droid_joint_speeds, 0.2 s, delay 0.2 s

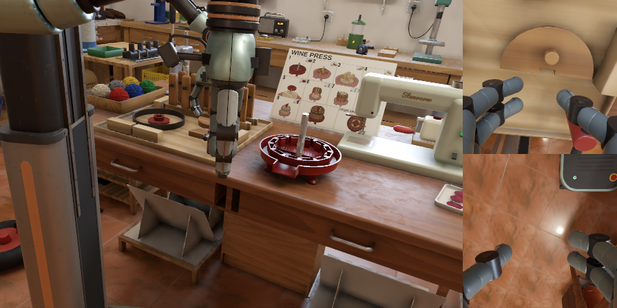R joints -30 7 138 1 -108 -89, 244 -269 279, 0 -9 -100, -5 99 -9, 54, tips 0 -36 145, 12 35 146, -12 35 146. L joints -43 47 93 54 -52 157, 158 454 98, -4 -12 -99, 94 -34 0, 32, tips 0 25 145, 12 -24 147, -12 -24 147. Torso joints 945. Base. Camera 255 -693 470, 0 91 -41, 100 4 8

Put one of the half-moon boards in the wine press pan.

[0.00, -0.03, 0.00, -0.03, 0.00, -0.02, 0.56, 0.000, 0.000, 0.000, 0.000, 0.000, 0.000, 0.000, 0.000, 0.000, 0.00, 0.00, -0.01, 0.01, 0.00, -0.01, 0.74, 0.000, 0.000, 0.000, 0.000, 0.000, 0.000, 0.000, 0.000, 0.000, 0.000, -0.025, 0.044, -0.15]
